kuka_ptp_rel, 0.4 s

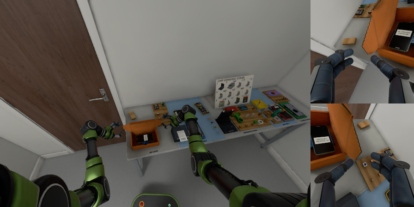R joints -1 25 65 40 -104 -10, 651 -51 151, 42 67 -61, 89 -18 42, 37, tips 0 -28 145, 12 27 147, -12 26 147. L joints 27 8 90 42 -110 -6, 571 285 152, 68 -41 -61, -72 -55 -43, 37, tips 0 27 146, 12 -27 147, -12 -27 147. Torso joints 739. Base. Camera 114 3 942, 67 2 -74, 3 -100 0

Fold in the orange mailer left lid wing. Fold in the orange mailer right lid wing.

R: PTP_REL {A1 -2.92, A2 -1.13, A3 1.75, A4 0.56, A5 1.42, A6 2.69}
R: GRIP(22.0)
R: SET_thumb({thumb_x 0.0, thumb_y 7.1, thumb_z 0.0})
R: SET_index({index_x 0.0, index_y -6.8, index_z 0.0})
R: SET_middle({middle_x 0.0, middle_y -7.3, middle_z 0.0})
L: PTP_REL {A1 -3.83, A2 -0.49, A3 0.38, A4 0.75, A5 2.06, A6 2.64}
L: GRIP(22.4)
L: SET_thumb({thumb_x 0.0, thumb_y -6.7, thumb_z 0.0})
L: SET_index({index_x 0.0, index_y 6.9, index_z -0.3})
L: SET_middle({middle_x 0.0, middle_y 7.5, middle_z 0.5})
